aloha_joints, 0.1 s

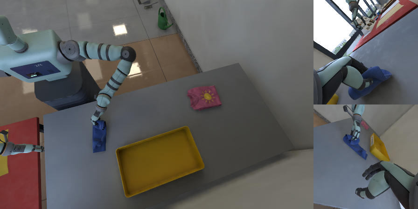R joints 98 64 -94 103 123 -41 -11, 514 -106 133, 0 0 -100, 34 94 1, 34, tips 12 16 104, 18 62 105, 4 63 105. L joints 71 88 -94 129 28 -18 62, 420 209 45, 13 -15 -98, -67 71 -20, 7, tips 13 -29 104, 18 -49 105, 3 -49 105. Torso joints 215. Base. Camera 787 464 998, -36 16 -92, 31 95 4
[1.243, 1.532, -1.637, 2.259, 0.489, -0.313, 1.085, 0.09, 0.013, -0.029, 0.104, 0.018, -0.049, 0.105, 0.003, -0.049, 0.105, 1.715, 1.116, -1.639, 1.794, 2.138, -0.723, -0.200, 0.42, 0.012, 0.016, 0.104, 0.018, 0.062, 0.105, 0.004, 0.063, 0.105, 0.215, 0.000, 0.000, 0.000]

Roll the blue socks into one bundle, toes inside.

[1.527, 1.472, -1.849, 2.255, 0.814, -0.457, 0.998, 0.00, 0.015, -0.044, 0.098, 0.017, -0.039, 0.101, 0.003, -0.045, 0.103, 1.715, 1.117, -1.639, 1.794, 2.139, -0.723, -0.200, 0.42, 0.012, 0.016, 0.104, 0.018, 0.061, 0.105, 0.004, 0.063, 0.105, 0.215, 0.000, 0.000, 0.000]
